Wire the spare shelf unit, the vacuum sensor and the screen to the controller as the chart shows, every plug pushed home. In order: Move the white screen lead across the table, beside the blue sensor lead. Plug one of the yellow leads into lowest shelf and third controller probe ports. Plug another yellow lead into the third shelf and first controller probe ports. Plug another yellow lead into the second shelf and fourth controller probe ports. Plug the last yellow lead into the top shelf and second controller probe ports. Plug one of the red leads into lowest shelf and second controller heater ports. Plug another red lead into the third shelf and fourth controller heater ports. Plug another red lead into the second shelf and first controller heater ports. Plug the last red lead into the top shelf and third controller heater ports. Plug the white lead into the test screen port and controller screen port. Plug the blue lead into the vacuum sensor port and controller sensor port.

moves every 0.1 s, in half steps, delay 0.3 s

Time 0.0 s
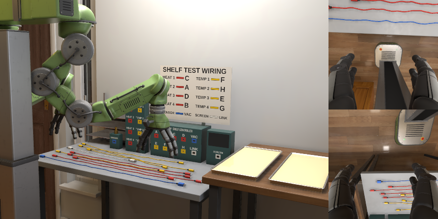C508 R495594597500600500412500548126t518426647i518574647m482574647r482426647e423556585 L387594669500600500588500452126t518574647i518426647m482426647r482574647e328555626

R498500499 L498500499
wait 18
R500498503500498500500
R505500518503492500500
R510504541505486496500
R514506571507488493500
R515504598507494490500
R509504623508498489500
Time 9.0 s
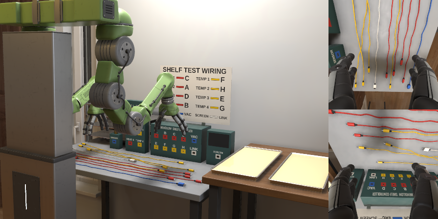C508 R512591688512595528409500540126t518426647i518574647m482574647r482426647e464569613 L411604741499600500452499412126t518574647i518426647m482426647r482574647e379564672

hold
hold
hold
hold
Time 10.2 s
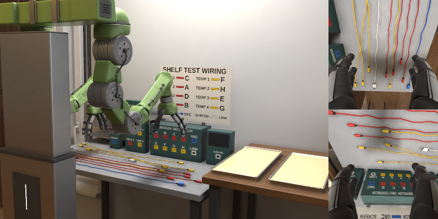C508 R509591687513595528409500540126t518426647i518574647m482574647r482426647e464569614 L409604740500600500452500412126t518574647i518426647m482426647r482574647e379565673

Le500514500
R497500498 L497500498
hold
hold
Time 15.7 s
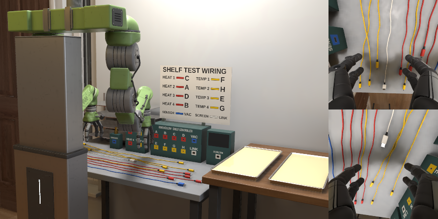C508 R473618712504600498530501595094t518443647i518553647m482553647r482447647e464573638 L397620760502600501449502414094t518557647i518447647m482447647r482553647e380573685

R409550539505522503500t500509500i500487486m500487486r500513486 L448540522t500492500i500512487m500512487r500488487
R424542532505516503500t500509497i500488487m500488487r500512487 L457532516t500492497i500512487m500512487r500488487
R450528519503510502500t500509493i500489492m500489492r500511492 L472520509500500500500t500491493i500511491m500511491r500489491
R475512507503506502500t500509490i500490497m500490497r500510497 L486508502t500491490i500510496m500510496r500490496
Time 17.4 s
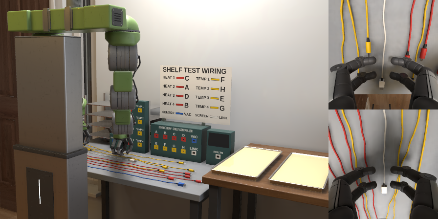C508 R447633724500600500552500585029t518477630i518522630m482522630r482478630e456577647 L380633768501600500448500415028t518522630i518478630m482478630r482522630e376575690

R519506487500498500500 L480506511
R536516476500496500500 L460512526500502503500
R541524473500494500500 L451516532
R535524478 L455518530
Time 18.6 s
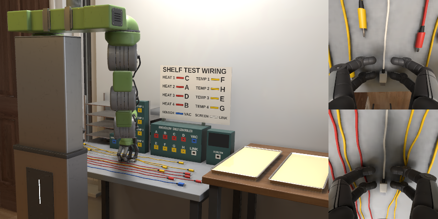C508 R455641719500600500549500587029t518478630i518522630m482522630r482478630e459580642 L369641775500600500447500415028t518522630i518478630m482478630r482522630e373573698

Rt500504500i500495500m500495500r500505500 Lt500496500i500505500m500505500r500495500
Rt500504500 Lt500496500
Rt500504500i500495500m500495500r500505500 L501498498t500496500i500504500m500505500r500495500
Rt500503500i500495500m500495500r500505500 Li500504500m500505500r500495500
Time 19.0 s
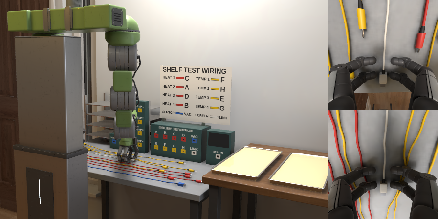C508 R455641719500600500549500587025t518479631i518521630m482520630r482480630e459580642 L369641775500600500446500416024t518520630i518480630m482480630r482520630e373573698

Rt500503500i500495500m500495500r500505500 Lt500497500i500504500m500505500r500495500
Rt500503500i500495500m500495500r500505500 Lt500497500i500504500m500502500r500500501
Rt500503500i500495500m500500499r500499500 Lt500496500i500504500m500499500r500501500
Rt500504500i500495500m500500499 Lt500496500i500504500
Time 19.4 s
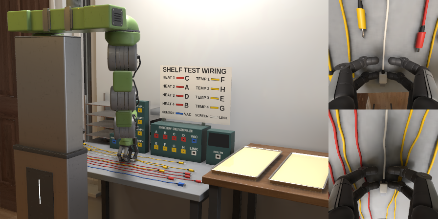C508 R455641719500600500549499587016t518483631i518516631m482516631r482485631e459580642 L369641775500600500446500416016t518517630i518484630m482485630r482515631e373573698

Rt500504500i500495500r500499499 Lt500496500i500504500
Rt500504500i500495500 Lt500496500i500505500
Rt500504500i500495500 Lt500497500
Rt500504500i500495500 Lt500497500i500505500
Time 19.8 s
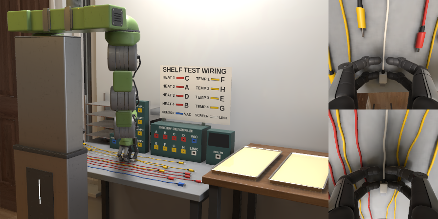C508 R455641719500600500549500587007t518487631i518511631m482516631r482484631e459580642 L369641775499600500446500416007t518512630i518489630m482484631r482516631e373573698

Rt500504500i500494500 Lt500497500i500505500
Rt500504499 Lt500496500i500505500
Rt500500499i500498499 Li500506500
Rt500504496i500493495m500494497r500506497 Lt500498498i500504497m500504498r500496498
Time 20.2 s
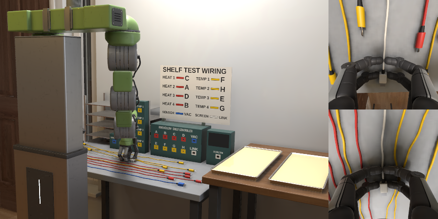C508 R455641719500600500549499587000t518491632i518507632m482516630r482484630e459580642 L369641775500600500446500416000t518509631i518493631m482484631r482516631e373573698

Rt500508494i500487491m500488494r500512494 Lt500494495i500510493m500510495r500490495
Rt500510493i500484489m500485492r500515492 Lt500491492i500515489m500515492r500485492
Lt500490493
Li500515490
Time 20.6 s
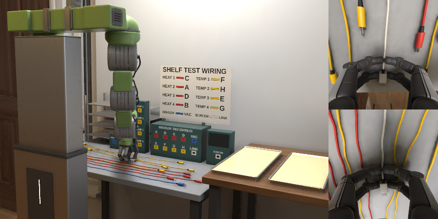C508 R455641719500600500549500587000t518491631i518506631m482515630r482486630e459580642 L369641775500600500446500416000t518509632i518494632m482485630r482515630e373573698

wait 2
R500488497 L501486496
R501476496 L500472493
R498460489499502502500 L497456483498498503500
R499452477496504502500 L497450469497496505500
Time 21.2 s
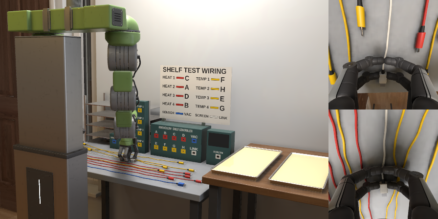C508 R455641719500600500549500587000t518492630i518505631m482514629r482486630e459580642 L369641775500600500446500416000t519508630i518495630m482486630r482514630e373573698

R511460456495506504500m500487494 L511460446497496505500
R527476436495504504500 L527480423495496504500
R540492421494504501500 L538494410
R547498418494502501500m500487493 L542500408496498502500
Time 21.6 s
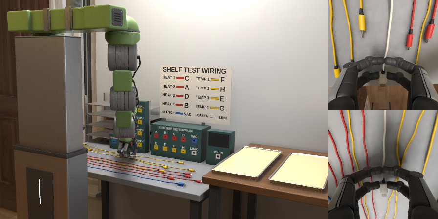C508 R455633716499600499551501586000t518492630i518505631m482514629r482486630e459580639 L369633771498600499448498415000t519508630i518495630m482486630r482514630e373574692

R549502419496502502500 L541504407496498502500
R547504418496502502500 L541504407496498502500
R547504418 L542504408496498502500
R547504418496504499500 L542504408496498502500
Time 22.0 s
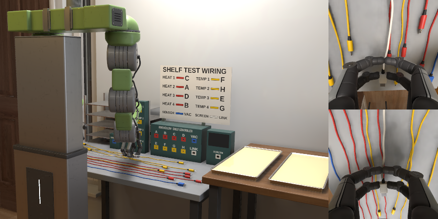C508 R461631703497600496552504585000t518492630i518505631m482514629r482486630e461582629 L376631756496600497449496414000t519508630i518495630m482486630r482514630e375577681

R547504418494504501500 L542504408496498502500
R544504423 L539502413496498502500
R527502451 L523502443
R511502481 L509502477
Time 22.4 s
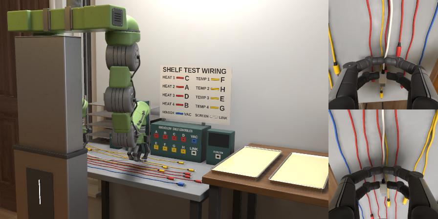C508 R472632685496600495554507584000t518492630i518505631m482514629r482486630e461583612 L385632735494600495450493413000t519508630i518495630m482486630r482514630e375579661

R501500498
hold
L499500502498500499500
hold
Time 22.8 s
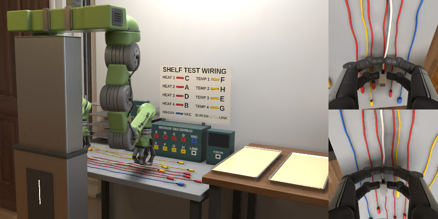C508 R477632676495600494555508583000t518492630i518505631m482514629r482486630e460583607 L389632725493600495451492413000t519508630i518495630m482486630r482514630e374579655

hold
hold
L500498497 B498500500
B496500500
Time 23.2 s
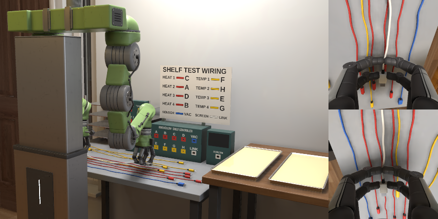C508 R477632676496600493555508583000t518492630i518505631m482514629r482486630e460583607 L389633726494600493451491413000t519508630i518495630m482486630r482514630e374579656

B494500500
B493500500
B492501500
B491501500
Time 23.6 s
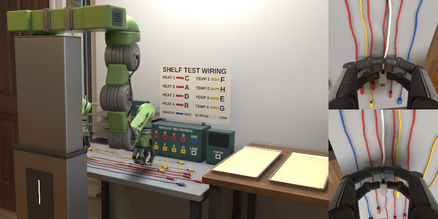C508 R477633676495600493555508583000t518492630i518505631m482514629r482486630e460583607 L389633725494600493451491413000t519508630i518495630m482486630r482514630e373579655

B490501500
B489500500
B489500500
B489500500
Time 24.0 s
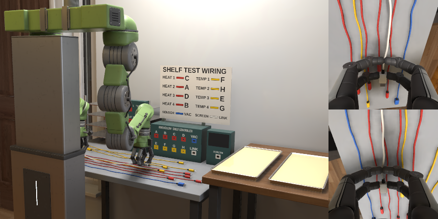C508 R475632673496600493555508583000t518492630i518505631m482514629r482486630e458583603 L387632722494600493451491413000t519508630i518495630m482486630r482514630e371579651

B490501500
B491501500
B492500500
B492500500
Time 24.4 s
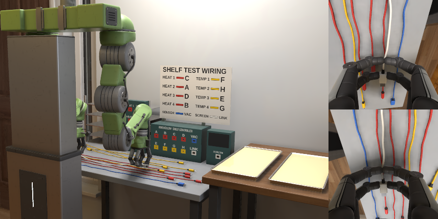C508 R473632669496600493555508583000t518492630i518505631m482514629r482486630e455583599 L385632718494600493451491413000t519508630i518495630m482486630r482514630e369579648

B494500500
B496500499
B497500500
hold
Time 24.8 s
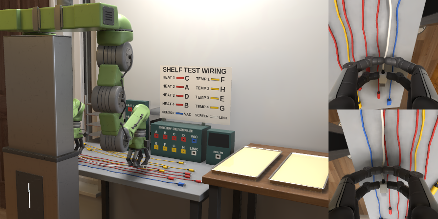C508 R471632666496600493555508583000t518492630i518505631m482514629r482486630e454583597 L383633715494600493451491413000t519508630i518495630m482486630r482514630e368579645

B499500500
B498500499
B495500500
B493501500
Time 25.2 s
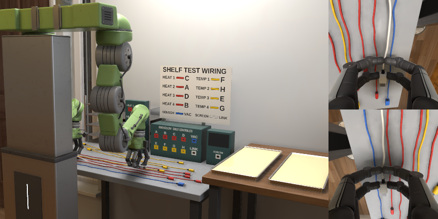C508 R470632665496600493555508583000t518492630i518505631m482514629r482486630e453583596 L383632714494600493451491413000t519508630i518495630m482486630r482514630e367579644

B492501500
B491500500
B490500500
B489500500
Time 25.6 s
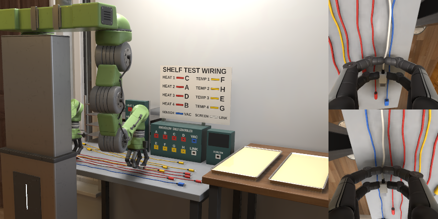C508 R470633664495600493555508583000t518492630i518505631m482514629r482486630e452583594 L382633713493600493451491413000t519508630i518495630m482486630r482514630e366579643

B489501500
B490501500
B491501500
B491500500
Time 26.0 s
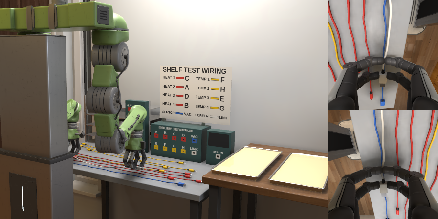C508 R467632660496600493555508583000t518492630i518505631m482514629r482486630e450583590 L379633709494600493451491413000t519508630i518495630m482486630r482514630e363579638

B492500500
B493500500
B495500500
hold
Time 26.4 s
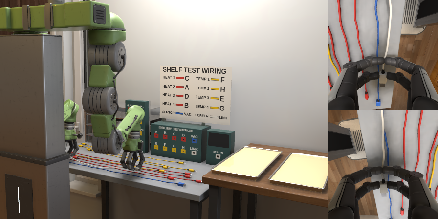C508 R465632657496600493555508583000t518492630i518505631m482514629r482486630e448583588 L377633706494600493451491413000t519508630i518495630m482486630r482514630e362579636

hold
hold
hold
hold
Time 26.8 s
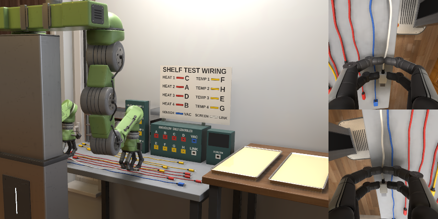C508 R464632655496600493555508583000t518492630i518505631m482514629r482486630e447583586 L376632704494600494451491413000t519508630i518495630m482486630r482514630e361579634

R498518499 L498520499
R500536500 L497540500
R500538500 L499542502
R500526500500500500500 L500528500
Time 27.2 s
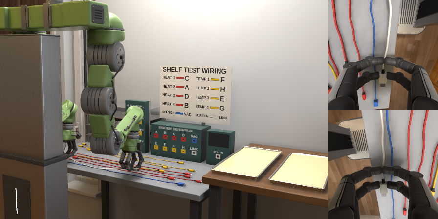C508 R464632655496600493555508583000t518492630i518505631m482514629r482486630e447583586 L377633704494600493451491413000t519508630i518495630m482486630r482514630e361579634

R500514497 L501514498
hold
hold
hold
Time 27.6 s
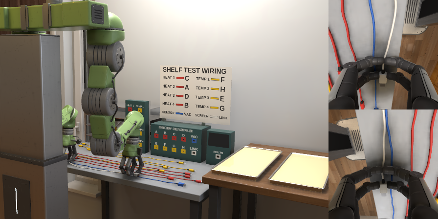C508 R464639655495600493555509583000t518492630i518505630m482514629r482486630e447584586 L377640705494600493451491413000t519508630i518495630m482486630r482514630e361581634

L498500499
Rt500508495i500488492m500489494r500512494 Lt500493495i500512492m500512494r500488494
R500500500t500500497i500499496m500496497r500505497 L500500500t500501497i500501496m500505497r500495497
Rt500491500i500511499m500504500r500497500 Lt500509500i500489500m500497500r500504500
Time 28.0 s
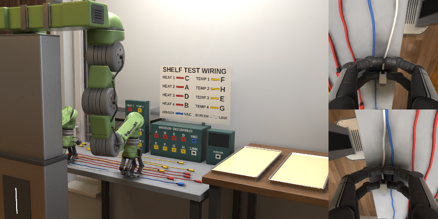C508 R464640655495600493555509583000t518492631i518505630m482514629r482486630e447585586 L376640704494600493451491413000t519508630i518495630m482486629r482514630e361582634

Rt500488501i500515500m500506501r500494501 Lt500512501i500485501m500494501r500507501
R501498498t500488501i500516501m500507501r500493501 Lt500512502i500484502m500493502r500507501
Rt500494500i500508501m500504501 L501498498t500505501i500489501m500493502
R500490497r500498501 L501490498t500501500i500493501r500501501
R498476499 L500476500i500496500m500496501
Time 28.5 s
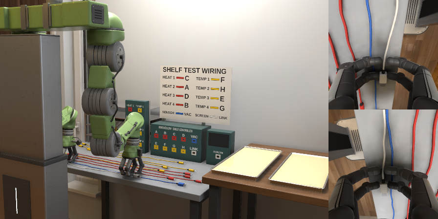C508 R464640655495600493555509583012t518485630i518513629m482517630r482484630e447585586 L377641705494600493451491413012t519516630i518487630m482484629r482517630e361582634

R503464500t500501500r500501500 L499464502i500501500m500498501r500499500
R507456500501500498500 L497458505501500498500i500503500m500501500
R525456506505500496500i500499500m500499500 L490456525507500497500t500499499i500501499m500501499r500499499
R554458513510500492500 L482458553512500494500t500497499i500503498m500505498r500495498
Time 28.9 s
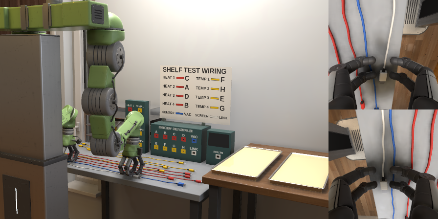C508 R465638655495600493555509583026t518479630i518521630m482521630r482479631e447584586 L377638705494600494451491413028t519521631i518477631m482478631r482521631e361581634

R560470512511500491500 L483470556512500494500t500499500i500502500m500502500r500499500
R536486508 L490484532508500496500t500499500i500504499m500504499r500497499
L497496508t500501501i500500501m500500501r500502501
hold
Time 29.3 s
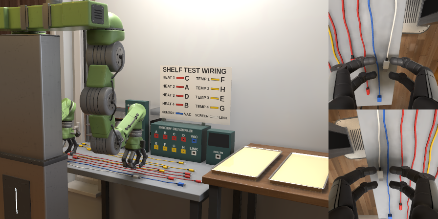C508 R470629657498600497555504584025t518480630i518520630m482520630r482480631e448583588 L375630710496600498451496413025t519520630i518479630m482479630r482519630e362580637

Li500499501
L500498497m500499500
hold
L498500499
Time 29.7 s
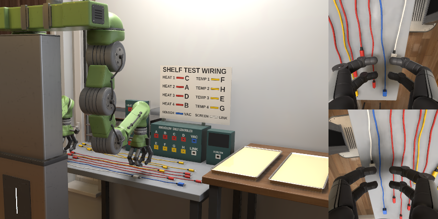C508 R475627658500600499555500584024t518480630i518520630m482520630r482480631e448583588 L374628715498600501451500413023t519519631i518480630m482481631r482519630e362580639

hold
hold
hold
B504500500
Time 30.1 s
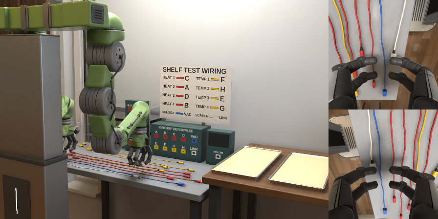C508 R475627658501600499555500584024t518480630i518520630m482520630r482480631e448583588 L374628715498600501451500413024t519520631i518480631m482480631r482520631e362580639

B514499500
B527497500
B536497500
B536497500
B527498500
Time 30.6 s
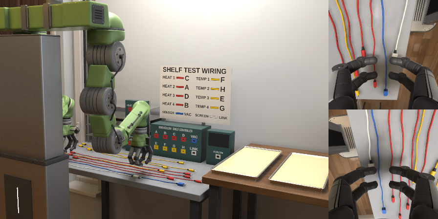C508 R476627660501600500555500584024t518480630i518520630m482520630r482480631e449583590 L375628716498600502451501413024t519520631i518480631m482480631r482520631e363580641

hold
R492492487503500500500
hold
hold
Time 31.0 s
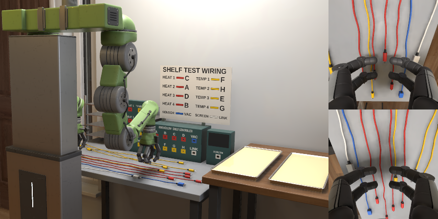C508 R485628674500600498555501584024t518480630i518520630m482520630r482480631e457583602 L384629730497600500451499413024t519520631i518480631m482480631r482520631e371580653

hold
hold
hold
hold
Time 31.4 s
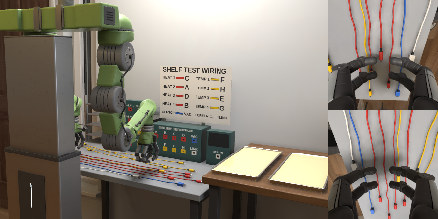C508 R483627670501600501555499584024t518480630i518520630m482520630r482480631e456583601 L381628726498600502451501413024t519520631i518480631m482480631r482520631e371580652

hold
hold
R502498501i500501500m500501500r500499499 L500496503
R522496535500498500500r500499499 L510494541500504500500t500501500i500499500m500499500r500501500
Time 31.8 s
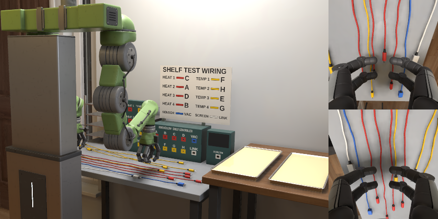C508 R484628672500600500555500584024t518480630i518520630m482520630r482480631e457583602 L383629728498600501451500413024t519520631i518480631m482480631r482520631e371580653

R544492570500494500500t500499500i500502500m500502500r500499500 L519490581498510499500t500502500i500498500r500502500
R558490589500492500500m500501500 L523488604498512499500
R556494590500494500500m500501500 L523490606500510497500m500499500
R554500587500494500500t500499500r500499500 L521498603501508498500m500499500r500501500
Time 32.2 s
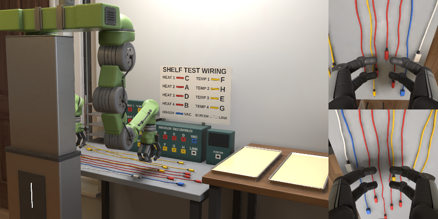C508 R488626678500600500553500585025t518480630i518521630m482521630r482479630e460582609 L384627735498600501448500415025t519521631i518479631m482479631r482520631e372579661

R554508584503494500500 L521506600501508498500
R553516581 L520514597501508498500
R552524580503498500500 L521522595
R547526572503498500500 L520526587504504498500
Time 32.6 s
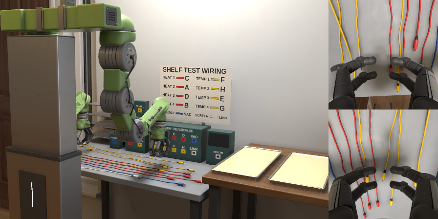C508 R498627694500600499550501587027t518478630i518522630m482522630r482478630e466580623 L388627755499600500443499418027t519522631i518478631m482479631r482522631e375576677

R541522560 L517522573504504498500
R525514537504498498500 L511514544
R510506517 L505506518
R502502501 L499502502
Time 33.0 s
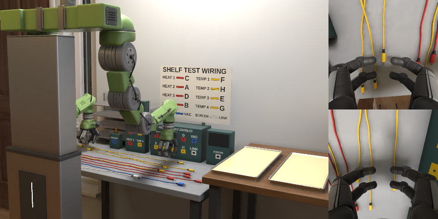C508 R508632711499600499548501588028t518478630i518522630m482522630r482478630e475574640 L392632774500600499440499420028t519522631i518478631m482478631r482522631e378568696

hold
L501498498
R500500500 L501500498500500500500
hold
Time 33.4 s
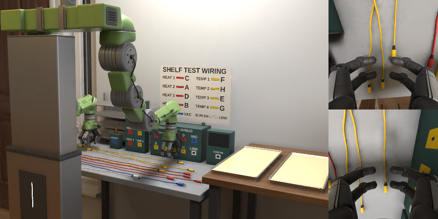C508 R511633714500600500548500588028t518478630i518522630m482522630r482478630e477571644 L393633779500600500439500420028t519522631i518478631m482478631r482522631e379565702

hold
R518508491t500503500i500498500m500497500r500503500 L481504513t500497500i500503500m500503500r500497500
R536516484500502500500t500505500i500495500m500495500r500505500 L461510529t500498499i500502499m500503499r500497499
R541522483499504502500 L450514536t500495498i500507497m500507497r500493497
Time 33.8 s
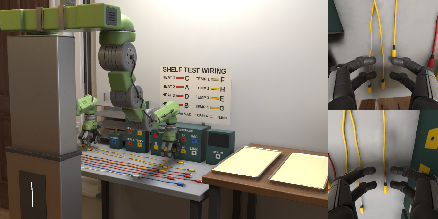C508 R511633715500600500548500588028t518478630i518522630m482522630r482478630e477571644 L393634779500600500439500420028t519522631i518478631m482478631r482522631e379565703

R535522488t500500499i500499500m500498500r500501500 L456516532t500500499i500501500m500501500r500499500
R523520492t500503498i500495497m500494497r500506497 L467518523t500497499i500505498m500505498r500495498
R509516494t500498500i500499500m500499500r500501500 L482518512t500500501i500499502m500499502r500501502
R502512497t500502500i500494498m500494498r500506498 L494518501t500499500i500503500m500503500r500497500
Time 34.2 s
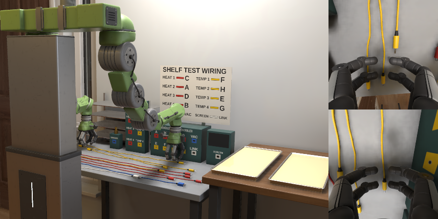C508 R517637713499600500549501587019t518483630i518518630m482518630r482482630e480571645 L386636785500600500439500420020t519518630i518482629m482483629r482517629e377561708

R501512496t500506498i500490496m500491496r500510496 L500514497t500501501i500498502m500498502r500502502
Rt500501501i500501501m500502501r500498501
R500502497i500505503 L500500497
Rm500507503r500494503 Li500499500m500498500
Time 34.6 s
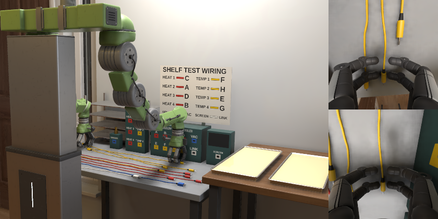C508 R519640712499600500549501587015t518483629i518514629m482513629r482486629e481570645 L382640788500600500439500420018t519517630i518484630m482484630r482516630e375557713

Rt500502501i500498502m500499502r500501502 Lt500497500i500503500m500503500r500497500
Rt500506501m500496501r500504501 Lt500494500i500505500m500505500r500495500
Rt500506500i500495500r500505500
Rt500505500i500495500m500495500r500505500 Lt500496500i500505500m500505500r500495500
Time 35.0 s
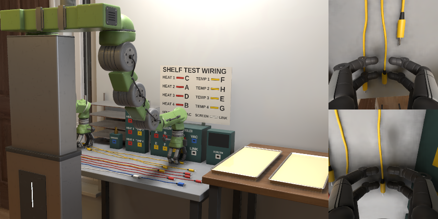C508 R519641712500600500549500587015t518484630i518515630m482516630r482484630e482570645 L382641788500600500439500420019t519518631i518483631m482483631r482517631e376557713

Rt500503500i500495500m500499500r500501500 Lt500497500i500505500m500505500r500495500
Rt500503500i500495500 Lt500497500i500505500m500501500r500500499
Rt500504500i500495500 Lt500497500i500505500r500501500
Ri500494500 L501500496t500496500i500505500m500500499
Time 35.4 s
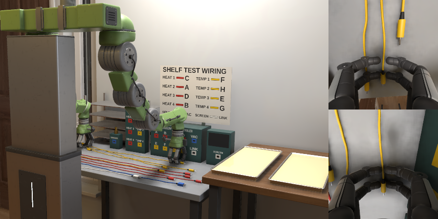C508 R519641712500600500549500587002t518491631i518509631m482512631r482488631e482570645 L382641788500600500439500420007t519511631i518489631m482488631r482512631e376557713

Rt500505499i500494499 Lt500496500i500505500
Rt500502498i500495497m500495498r500505498 Lt500496500i500506500
Rt500506495i500489493m500489495r500511495 Lt500495499i500506499
Rt500510492i500484489m500485491r500516491 Lt500497497i500507496m500506497r500494497
